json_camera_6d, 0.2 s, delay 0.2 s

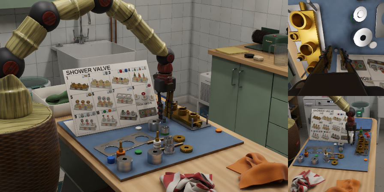R 96 86 1926, 0 95 32, -85 17 -49, 29. Base. Camera 755, 1 -95 -32
{"arm": {"position": [0.096, 0.086, 1.926], "rotation": [0.521, 0.275, -0.808, -0.853, 0.166, -0.494], "gripper": 0.029}, "base": [0.000, 0.000, 0.000]}

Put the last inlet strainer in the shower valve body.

{"arm": {"position": [0.095, 0.094, 1.929], "rotation": [0.522, 0.274, -0.808, -0.853, 0.168, -0.494], "gripper": 0.029}, "base": [0.000, 0.000, 0.000]}
